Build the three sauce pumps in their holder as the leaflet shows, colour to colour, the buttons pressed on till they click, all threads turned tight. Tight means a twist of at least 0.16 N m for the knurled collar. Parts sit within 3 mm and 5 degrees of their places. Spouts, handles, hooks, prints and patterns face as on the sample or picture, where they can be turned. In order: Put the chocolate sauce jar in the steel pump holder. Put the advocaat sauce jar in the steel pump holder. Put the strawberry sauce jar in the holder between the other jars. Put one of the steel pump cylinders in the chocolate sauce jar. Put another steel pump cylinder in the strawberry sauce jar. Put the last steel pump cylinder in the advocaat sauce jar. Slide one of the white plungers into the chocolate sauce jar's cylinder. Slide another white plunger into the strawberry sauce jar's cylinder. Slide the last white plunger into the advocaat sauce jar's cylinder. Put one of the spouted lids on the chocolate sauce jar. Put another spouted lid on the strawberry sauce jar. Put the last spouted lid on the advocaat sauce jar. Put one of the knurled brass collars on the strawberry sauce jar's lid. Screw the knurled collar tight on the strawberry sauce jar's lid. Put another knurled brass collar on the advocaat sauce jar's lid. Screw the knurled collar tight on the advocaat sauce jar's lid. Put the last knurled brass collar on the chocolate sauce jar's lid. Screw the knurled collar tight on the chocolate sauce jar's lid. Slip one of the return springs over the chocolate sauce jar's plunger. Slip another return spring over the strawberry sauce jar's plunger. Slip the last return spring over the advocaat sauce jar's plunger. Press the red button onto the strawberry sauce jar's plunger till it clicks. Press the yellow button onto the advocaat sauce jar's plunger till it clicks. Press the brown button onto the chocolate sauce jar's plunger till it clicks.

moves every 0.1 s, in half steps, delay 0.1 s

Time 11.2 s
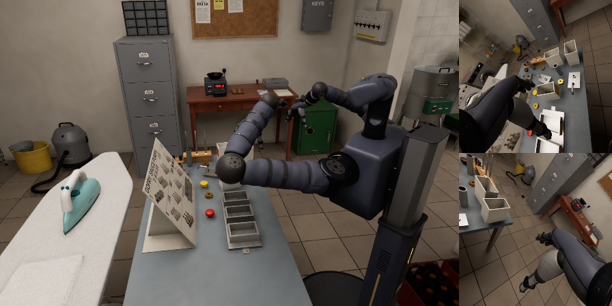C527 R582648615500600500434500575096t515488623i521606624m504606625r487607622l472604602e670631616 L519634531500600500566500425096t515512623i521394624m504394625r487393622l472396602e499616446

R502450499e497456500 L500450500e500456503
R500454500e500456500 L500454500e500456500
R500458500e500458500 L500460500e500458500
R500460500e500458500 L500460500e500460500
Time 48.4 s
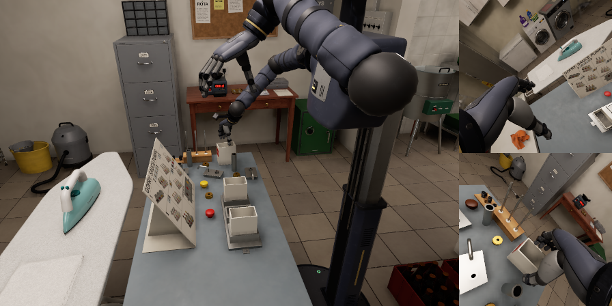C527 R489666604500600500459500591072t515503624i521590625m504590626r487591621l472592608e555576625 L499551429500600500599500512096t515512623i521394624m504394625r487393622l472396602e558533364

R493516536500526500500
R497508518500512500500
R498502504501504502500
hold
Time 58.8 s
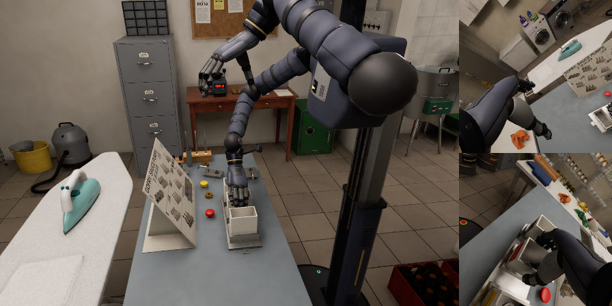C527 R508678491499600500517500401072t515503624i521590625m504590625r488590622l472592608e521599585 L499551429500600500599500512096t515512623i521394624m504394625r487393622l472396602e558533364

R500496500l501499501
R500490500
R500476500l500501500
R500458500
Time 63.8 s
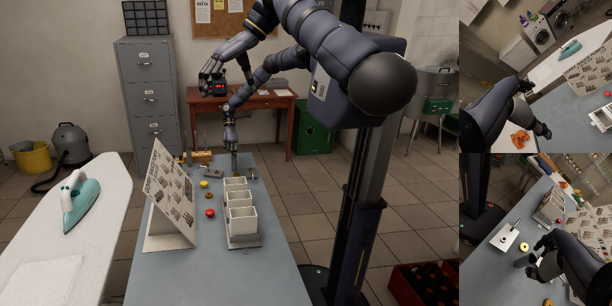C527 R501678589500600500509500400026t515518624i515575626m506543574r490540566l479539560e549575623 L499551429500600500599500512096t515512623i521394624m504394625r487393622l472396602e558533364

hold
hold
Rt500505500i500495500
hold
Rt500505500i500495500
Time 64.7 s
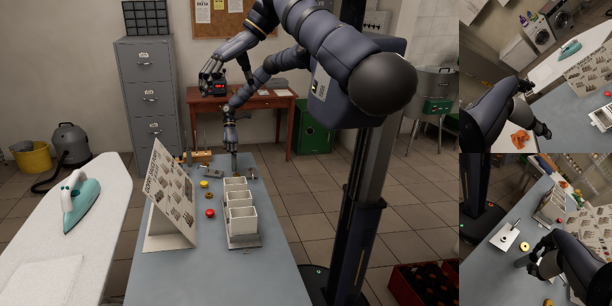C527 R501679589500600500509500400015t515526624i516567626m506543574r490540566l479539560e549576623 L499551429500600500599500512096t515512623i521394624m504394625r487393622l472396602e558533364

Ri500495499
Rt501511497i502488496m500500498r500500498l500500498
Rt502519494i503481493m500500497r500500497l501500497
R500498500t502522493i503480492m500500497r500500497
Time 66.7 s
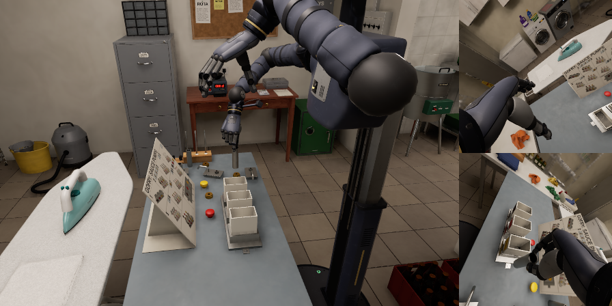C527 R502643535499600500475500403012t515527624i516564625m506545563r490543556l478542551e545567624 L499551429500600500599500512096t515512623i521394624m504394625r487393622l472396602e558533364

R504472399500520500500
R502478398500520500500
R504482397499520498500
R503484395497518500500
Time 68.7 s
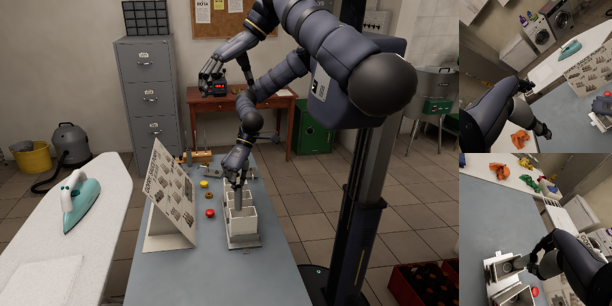C527 R504645464499600500439500421012t515527624i516564625m506545563r490543556l478542551e515602565 L499551428500600500599500512096t515512623i521394624m504394625r487393622l472396602e558533364

R501530502500500503500
R504542502498500507500
R507554502499500511500
R510558502498500514500
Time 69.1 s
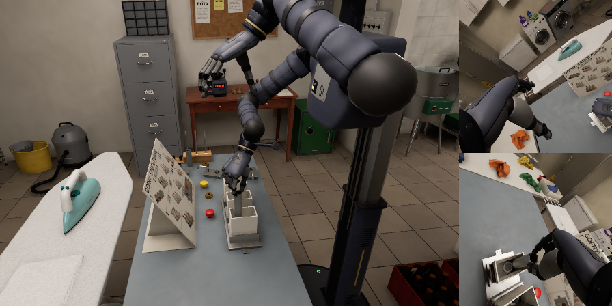C527 R504652465496600500439497421012t515527624i516564625m506545563r490543556l478542551e517605565 L499551429500600500599500512096t515512623i521394624m504394625r487393622l472396602e558533364

R511560501497500513500
R510558502499500511500e527524501
R508548504499500511500e521518501
R507538502498500510500e520516499
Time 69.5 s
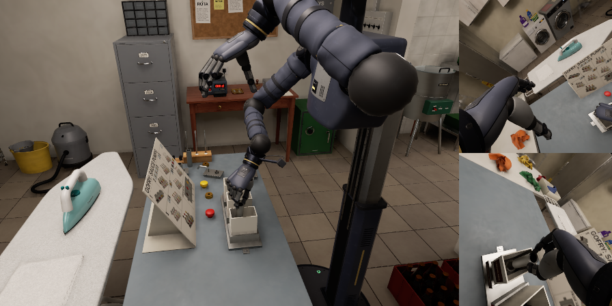C527 R506665465487599499440491421012t515527624i516564625m506545563r490543556l478542551e524611566 L499551429500600500599500512096t515512623i521394624m504394625r487393622l472396602e558533364

R506530501
R504522502500500503500
R503514500500500503500
R503510500
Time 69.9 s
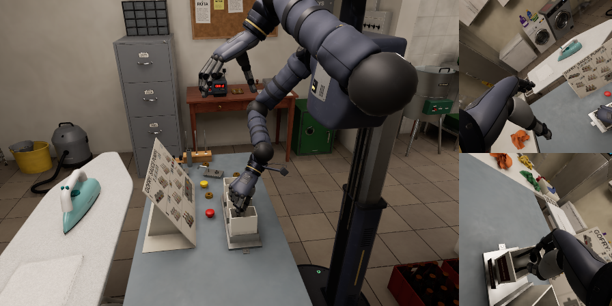C527 R507672465483599498440488421012t515527624i516564625m506545563r490543556l478542551e527614566 L499551428500600500599500512096t515512623i521394624m504394625r487393622l472396602e558533364

R503506500
R506502501
R507500502
R506500501500500497500
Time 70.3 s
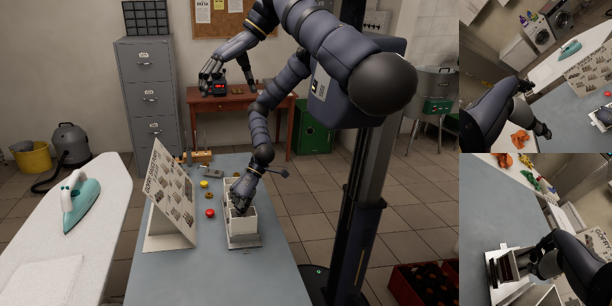C527 R508673465483598498440488421012t515527624i516564625m506545563r490543556l478542551e528615566 L499551428500600500599500512096t515512623i521394624m504394625r487393622l472396602e558533364

R494502499501500489500
R482502497503500482500
R476502496504500479500
R478502495502500480500
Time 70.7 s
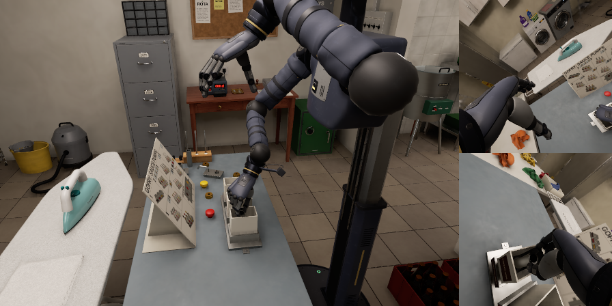C527 R506674465492600500439495421012t515527624i516564625m506545563r490543556l478542551e526613565 L499551429500600500599500512096t515512623i521394624m504394625r487393622l472396602e558533364

R486498496500500487500
hold
R501498502
hold
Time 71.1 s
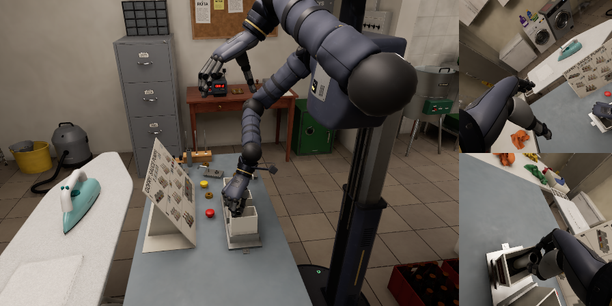C527 R504674464500600500439500421012t515527624i516564625m506545563r490543556l478542551e523611563 L499551428500600500599500512096t515512623i521394624m504394625r487393622l472396602e558533364

hold
hold
R500506500t500512497i501490497
R500508500t500499500i500499500
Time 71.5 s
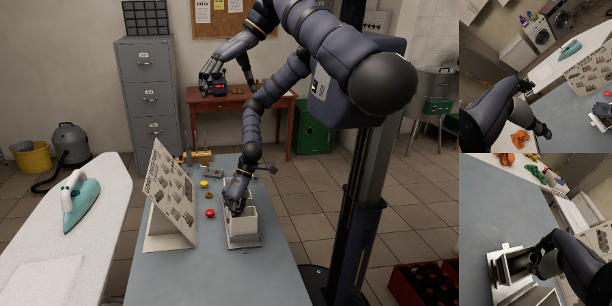C527 R504674464500600500439500421012t515527624i516564625m506545563r490543556l478542551e523611564 L499551428500600500599500512096t515512623i521394624m504394625r487393622l472396602e558533364

R501506502t500498500i500501500
Rt500497500i500502500
Rt500497500i501504500
Rt499496500
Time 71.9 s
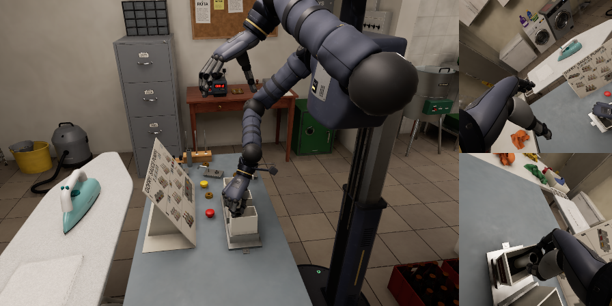C527 R504675465500600500439499421015t516526624i515565625m506545563r490543556l478542551e523611564 L499551429500600500599500512096t515512623i521394624m504394625r487393622l472396602e558533364

Ri501505500
Rt498495500i500505500
Rt498494500i500506500
Ri500507501
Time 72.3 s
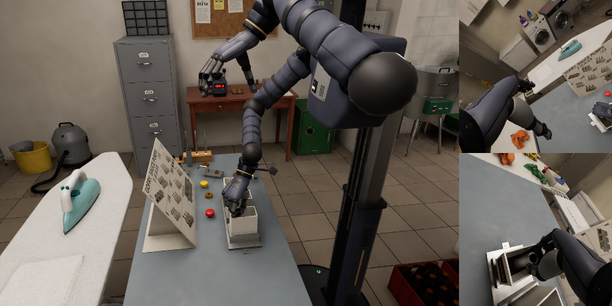C527 R504675465500600500439500421015t517525624i516565625m506545563r490543556l478542551e523611564 L499551429500600500599500512096t515512623i521394624m504394625r487393622l472396602e558533364

Rt497493500i500508501
R500500497t496492500
R500494497i500509501
R500484500t495491501
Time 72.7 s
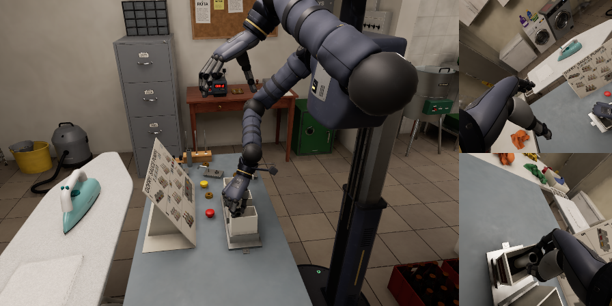C527 R504675465500600500439500421016t517525623i516566625m506545563r490543556l478542551e523611564 L499551429500600500599500512096t515512623i521394624m504394625r487393622l472396602e558533364

R496468511502500499500i500508501e483482511
R487452526502502499500t498501500i499500500m500499511r500497510l501497509
R471452559500506500500t500511498i500489498m500499510r500497508l501498507
R459460592500508500500t503521496i502480495m500500504r500499504l501499503
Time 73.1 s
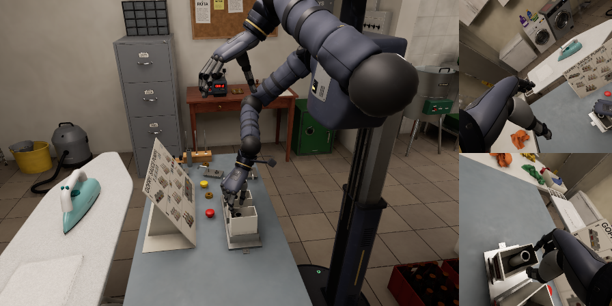C527 R502667468500600500438500422023t514520624i515572625m506543569r490541561l479539556e521608567 L499552428500600500599500512096t515512623i521394624m504394625r487393622l472396602e558533364

R451468609500510500500t503521495i503480494m500500497r500500497l501501498e501454594
R450474610500510500500t500493502i499508502m500500502r500500502l500500502e507450592
R448480611500510500500m500500502r500500502l500499503e515450588
R450482610500512500500r500501503e521450583
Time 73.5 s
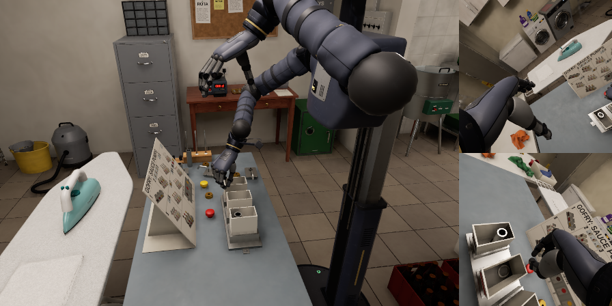C527 R492660492500600500432500427005t516533622i516561624m506543571r490540563l479539558e521599586 L499551429500600500599500512096t515512623i521394624m504394625r487393622l472396602e558533364

R450486610502512499500m500500502r500500502
R448490611502512499500m500500502
R448494611500514500500m500500502
R448496611500514500500
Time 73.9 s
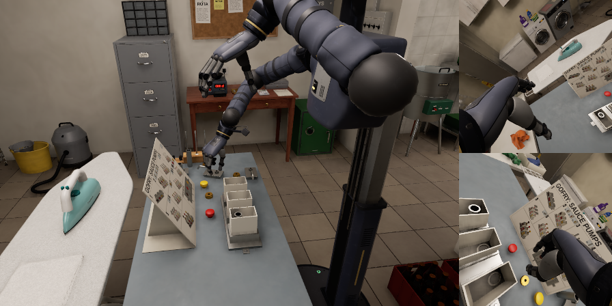C527 R481658516500600500425500433019t515523624i515570625m506543573r490541566l479539559e527588603 L499551428500600500599500512096t515512623i521394624m504394625r487393622l472396602e558533364

R448500611500512500500
R448504611500512500500e523458538
R449508613500514500500e519462531
R448510611500514500500
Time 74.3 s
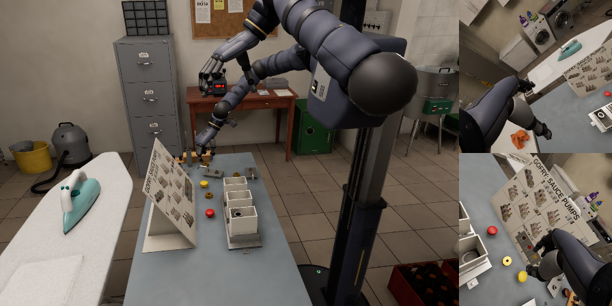C527 R469658540500600500419500441019t515523624i515570625m506543574r490540566l479539559e533579613 L499551429500600500599500512096t515512623i521394624m504394625r487393622l472396602e558533364

R450516610500514500500
R448518611500512500500
R450522610502512499500
R450524610500512500500
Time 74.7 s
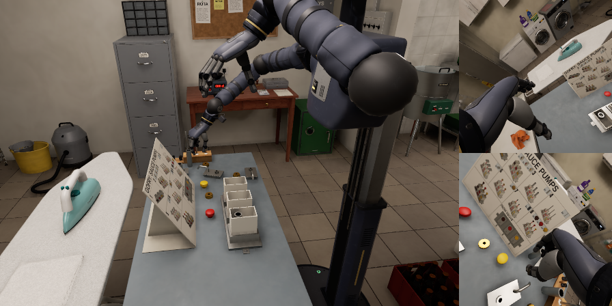C527 R458661565500600500414500449019t515523624i515570625m506543574r490540566l479539559e536574617 L499551429500600500599500512096t515512623i521394624m504394625r487393622l472396602e558533364

R451530609500512500500
R450532607501510502500
R451532601501510502500
R457532596501508502500
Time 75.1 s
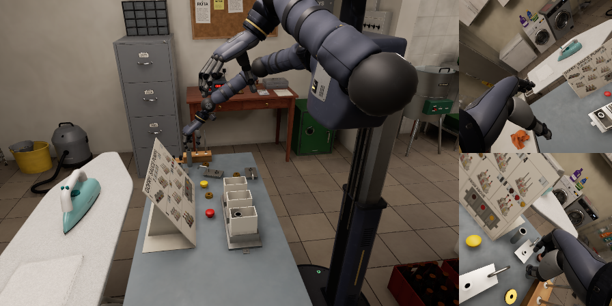C527 R447668588500600500410500457019t515523624i515570625m506543574r490540566l479539559e534577615 L499551429500600500599500512096t515512623i521394624m504394625r487393622l472396602e558533364

R468526572500506500500
R481516546
R491506520503502500500
R498502507
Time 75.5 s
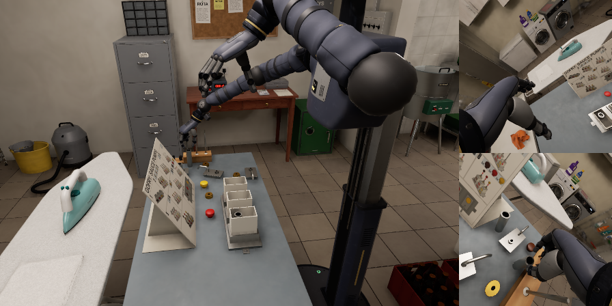C527 R441672602501600499408500461019t515523624i515570625m506543574r490540566l479539559e531585608 L499551429500600500599500512096t515512623i521394624m504394625r487393622l472396602e558533364

hold
hold
R498510501t500496500i500504500
R497520500i500505500
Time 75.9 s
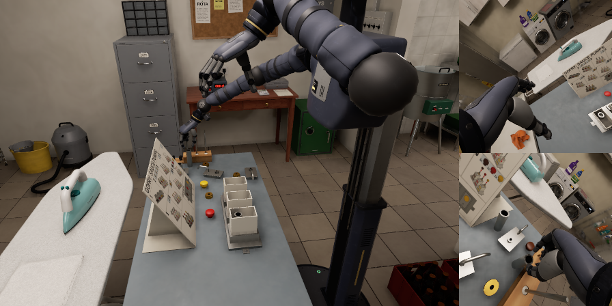C527 R441673602500600500408500461019t515523624i515570625m506543574r490540566l479539559e531585608 L499551429500600500599500512096t515512623i521394624m504394625r487393622l472396602e558533364

R499526498
R500524500
R501518502
R500512500
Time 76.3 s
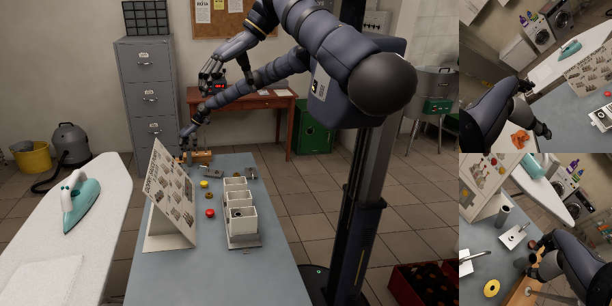C527 R441678602500600500408501461025t515519624i515575625m506543574r490540566l479539559e529589604 L499551429500600500599500512096t515512623i521394624m504394625r487393622l472396602e558533364

hold
R500502500498498501500
hold
R502500499500500500500
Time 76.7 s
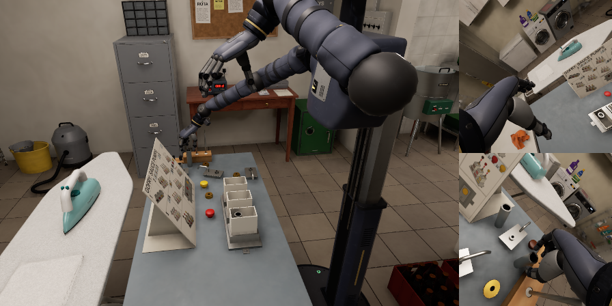C527 R441679602500600500408500460026t515519624i515575625m506543574r490540566l479539559e529591602 L499551429500600500599500512096t515512623i521394624m504394625r487393622l472396602e558533364

hold
hold
Rt500505500i500496500
Rt500506500i500495500
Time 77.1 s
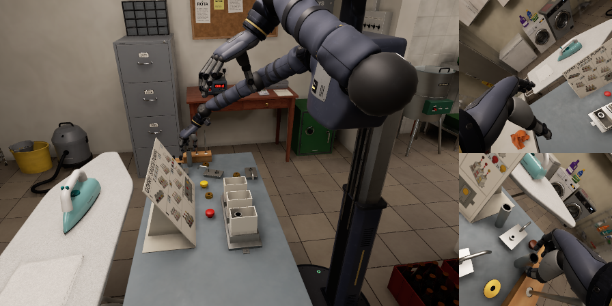C527 R441679602500600500408500460025t515519624i515575625m506543574r490540566l479539559e529591603 L499551429500600500599500512096t515512623i521394624m504394625r487393622l472396602e558533364

Rt500506500i500495500
Rt500505500i500495500
Rt500504500i500495500
Rt500504500i500495500
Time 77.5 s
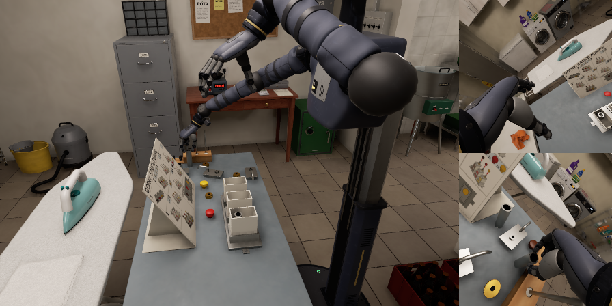C527 R441679602500600500408500460015t515526624i515569626m506543574r490540566l479539559e529591603 L499551429500600500599500512096t515512623i521394624m504394625r487393622l472396602e558533364

Rt500499500i500495500
Rt501507498i501493498
Rt501516495i502486495m500500497r500500497l501501498
Rt502523493i503481493
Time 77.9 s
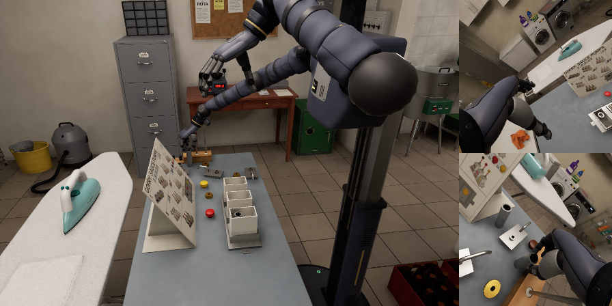C527 R441679602500600500408500460013t515527624i516565625m506543574r490540566l479539559e529591603 L499551429500600500599500512096t515512623i521394624m504394625r487393622l472396602e558533364

R500498500m500500497r500500497l501500497
R500494500i503481494m500500497r500500497l501500498
R499486498m500500497l500500498
R502468493500498500500m500500497r500500497l500500498e506470526
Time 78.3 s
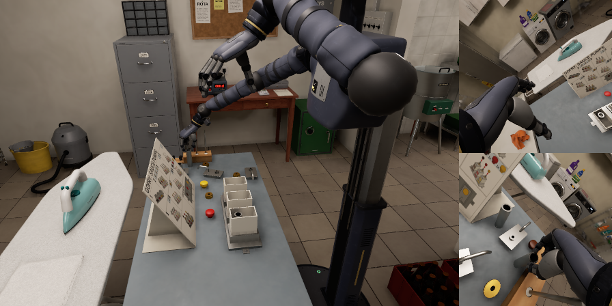C527 R441678602500600500408500460011t515529624i516565625m507544569r490540562l479539556e529590603 L499551429500600500599500512096t515512623i521394624m504394625r487393622l472396602e558533364

R509450485
R521436465500494500500i502480493m500500497r500501497l500501498
R532432441500492500500
R542436428500490500500m500500497r500501498l500501498
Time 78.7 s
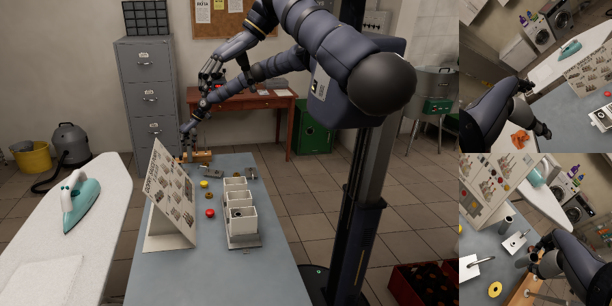C527 R443668597500600500410500457011t515529624i516566625m507544566r490541559l478540553e532582611 L499551429500600500599500512096t515512623i521394624m504394625r487393622l472396602e558533364

R546440420500490500500
R545444415499490498500m500501498r500501498l500501498
R543448414497488500500
R546454414499488498500
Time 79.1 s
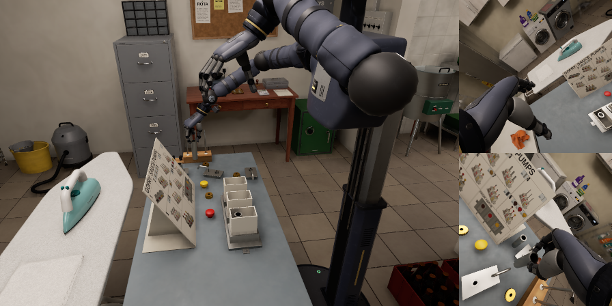C527 R453655580500600501413500451011t515529624i516566625m507544563r490542557l478541551e538570619 L499551429500600500599500512096t515512623i521394624m504394625r487393622l472396602e558533364

R546456414499488498500
R548458413499488498500e501484504
R548460413500488500500
R548464410500488500500
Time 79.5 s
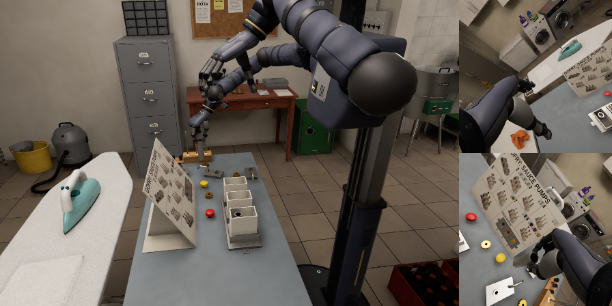C527 R463646561500600500418500443011t515529624i516566625m507545563r490542556l478541551e540566621 L499551429500600500599500512096t515512623i521394624m504394625r487393622l472396602e558533364

R550468409499488498500
R550472409499486498500
R550476409499486498500
R548480407500488500500
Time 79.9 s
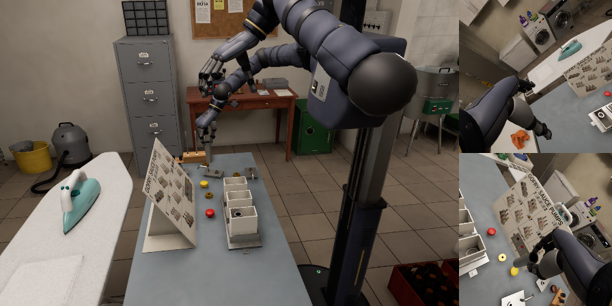C527 R474639541500600500424500435011t515529624i516566625m507545563r490542556l478541551e538567620 L499551429500600500599500512096t515512623i521394624m504394625r487393622l472396602e558533364

R550484409500488500500
R551486407499488498500e461518467
R550490406499488498500e456524458
R550496406500488500500e454532450
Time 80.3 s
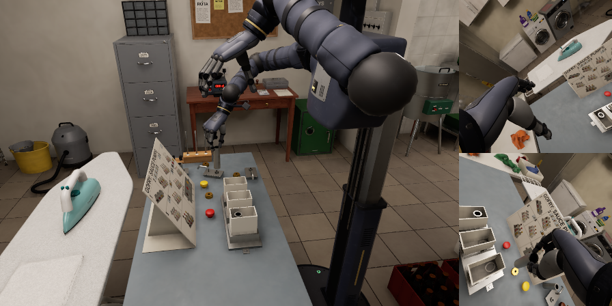C527 R485636521500600500430500429011t515529624i516566625m507545563r490542556l478541551e530571614 L499551429500600500599500512096t515512623i521394624m504394625r487393622l472396602e558533364

R551500407500488500500e454534442
R551506407500490500500
R549516411500492500500
R541530426500492500500
